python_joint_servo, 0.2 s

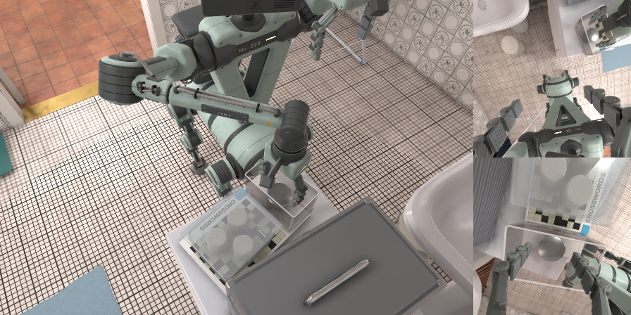R joints -44 141 57 94 124 -88 121, 536 -200 934, -1 0 -100, -97 -23 1, 82. L joints 158 13 -116 75 -26 105 -125, 407 15 1161, 0 0 -100, 0 -100 0, 116. Torso joints 224. Camera 835 -491 1671, -48 28 -83, 51 86 -1
right.servo_j([-0.765, 2.458, 0.997, 1.641, 2.165, -1.545, 2.107])
right.gripper.move(0.082)
left.servo_j([2.759, 0.224, -2.016, 1.306, -0.455, 1.834, -2.180])
left.gripper.move(0.116)
torso.move(0.224)

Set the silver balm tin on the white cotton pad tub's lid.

right.servo_j([-0.793, 2.445, 0.985, 1.677, 2.138, -1.500, 2.122])
left.servo_j([2.760, 0.225, -2.016, 1.307, -0.455, 1.834, -2.180])
